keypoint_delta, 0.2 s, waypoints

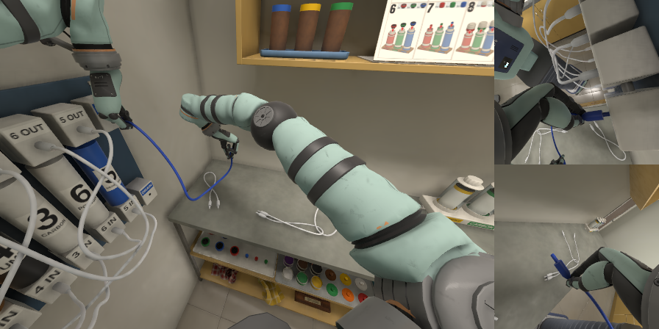R -58 343 498, 0 100 -4, 100 0 4, 0, tips 13 35 105, 14 45 106, 6 38 52. L -282 156 365, -18 80 57, -21 -60 77, 0, tips 7 -34 104, 17 -43 106, 4 -42 106. Base. Head -24 36. Camera 1509, 1 61 79, 100 -1 0

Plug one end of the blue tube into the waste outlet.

R498500500500500501500500501t501515495i503484494m500500500 L506507498477485507474487508t507482493i499516493m499506497 B500500500
